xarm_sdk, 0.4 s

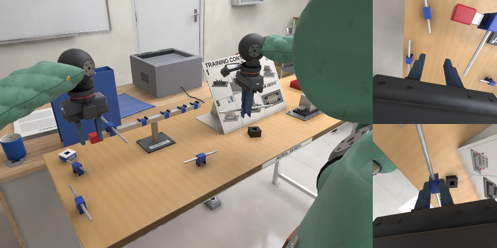R 478 -516 156, 0 0 -100, 80 -59 0, 19. L 736 -54 163, 1 0 -100, -27 -96 0, 40. Base. Camera 102 304 560, 55 -69 -47, -79 -61 -2
right.set_servo_cartesian([477.7, -515.6, 156.3, 179.7, 0.0, 53.5])
right.set_gripper_position(146)
left.set_servo_cartesian([735.7, -53.8, 162.8, -179.9, -0.4, -15.7])
left.set_gripper_position(307)
base.move(0.0, 0.0, 0.0)

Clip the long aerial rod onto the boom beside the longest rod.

right.set_servo_cartesian([512.6, -488.5, 178.5, 179.8, -0.1, 43.5])
right.set_gripper_position(2)
left.set_servo_cartesian([710.4, -11.8, 138.5, -179.8, -0.2, -15.2])
base.move(-0.1, 0.1, 0.0)
